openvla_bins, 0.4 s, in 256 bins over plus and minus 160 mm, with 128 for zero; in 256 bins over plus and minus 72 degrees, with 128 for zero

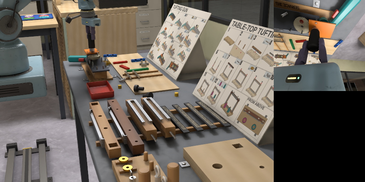R -220 -255 1705, 4 94 33, -61 -24 76, 28. Base. Camera 1218, -4 -94 -33

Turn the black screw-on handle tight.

137 128 129 132 214 159 66 128 128 128
